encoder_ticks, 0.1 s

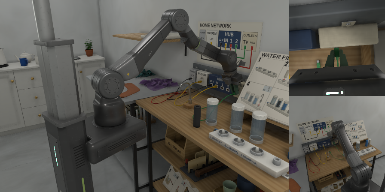R joints 16 62 54 -1 43 2, 757 -265 911, 35 -11 -93, -29 -96 0, 14. Torso joints 495. Base. Camera -503 -806 1344, 66 68 -33, 71 -71 -3
2226,2755,2657,2041,2533,2066,14,495,0,0,2048

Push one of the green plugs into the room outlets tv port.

2226,2768,2636,2040,2532,2068,0,494,0,0,2048
